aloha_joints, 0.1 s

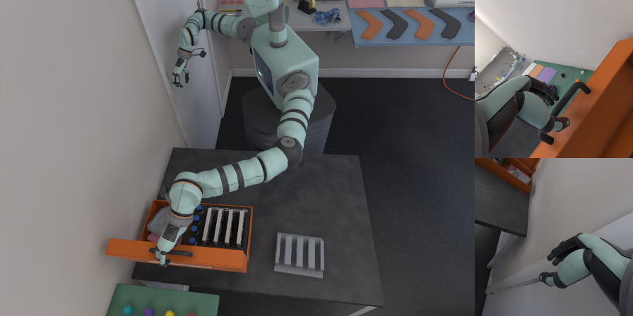R joints 60 75 -35 134 98 -90 71, 426 -180 222, 0 0 -100, 88 47 0, 24, tips 13 21 105, 18 57 105, 4 58 105. L joints 82 80 -65 60 86 -74 74, 626 586 277, 17 3 -99, -67 -73 -13, 34, tips 12 -16 104, 18 -63 105, 3 -63 105. Torso joints 244. Base. Camera 475 886 1010, -14 -58 -80, -94 33 -8
[1.435, 1.399, -1.138, 1.041, 1.501, -1.297, 1.294, 0.42, 0.012, -0.016, 0.104, 0.018, -0.063, 0.105, 0.003, -0.063, 0.105, 1.044, 1.303, -0.617, 2.340, 1.713, -1.578, 1.239, 0.30, 0.013, 0.021, 0.105, 0.018, 0.057, 0.105, 0.004, 0.058, 0.105, 0.244, 0.000, 0.000, 0.000]

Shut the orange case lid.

[1.426, 1.395, -1.139, 1.040, 1.492, -1.283, 1.297, 0.42, 0.013, -0.016, 0.104, 0.018, -0.063, 0.105, 0.003, -0.063, 0.105, 1.044, 1.303, -0.617, 2.340, 1.713, -1.578, 1.239, 0.30, 0.013, 0.021, 0.105, 0.018, 0.057, 0.105, 0.004, 0.058, 0.105, 0.244, 0.000, 0.000, 0.000]
